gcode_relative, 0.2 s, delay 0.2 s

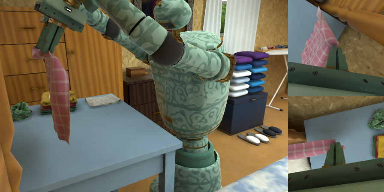R 691 -14 1158, 46 0 -89, 1 -100 0, 2. L 693 198 1161, 47 1 -88, 85 26 46, 3. Base. Camera 757 789 1204, -48 -83 -30, -87 50 -1

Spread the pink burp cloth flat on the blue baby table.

T1 G91 G1 X0.0 Y0.0 Z0.0 A0.0 B0.0 C0.0 S1.7
T2 G91 G1 X0.0 Y0.0 Z0.0 A0.0 B0.0 C0.0 S4.9
